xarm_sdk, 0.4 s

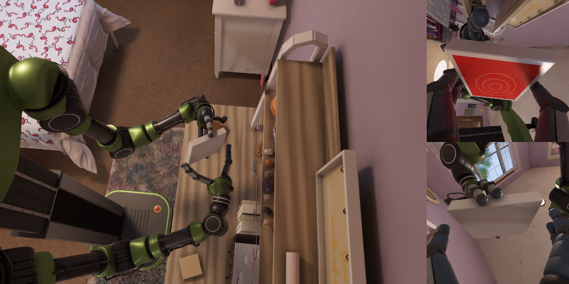R 490 193 538, -47 82 32, -78 -56 29, 126, tips 0 -90 136, 12 88 138, -12 88 138. L 486 228 555, 17 -96 22, 18 25 95, 110, tips 0 62 148, 12 -66 149, -12 -66 149. Camera 540 -133 1539, -3 35 -94, 100 9 0
right.set_servo_cartesian([489.8, 193.0, 537.8, 42.3, 64.3, 164.9])
right.set_gripper_position(850)
right.move_thumb(0.0, -89.9, 136.1)
right.move_index(11.5, 88.5, 137.9)
right.move_middle(-11.5, 87.9, 137.6)
left.set_servo_cartesian([486.5, 228.3, 554.8, 76.8, 12.3, 6.9])
left.set_gripper_position(742)
left.move_thumb(0.0, 61.6, 147.5)
left.move_index(11.5, -65.7, 148.6)
left.move_middle(-11.5, -65.6, 148.8)

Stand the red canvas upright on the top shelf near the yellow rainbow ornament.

right.set_servo_cartesian([505.3, 163.6, 526.2, 42.3, 64.3, 164.9])
right.move_thumb(0.0, -90.3, 136.3)
right.move_index(11.5, 88.7, 137.7)
right.move_middle(-11.5, 88.2, 137.3)
left.set_servo_cartesian([478.1, 241.8, 555.3, 77.7, 11.8, 7.6])
left.set_gripper_position(627)
left.move_thumb(0.0, 49.5, 148.3)
left.move_index(11.5, -57.1, 149.4)
left.move_middle(-11.5, -52.1, 149.6)
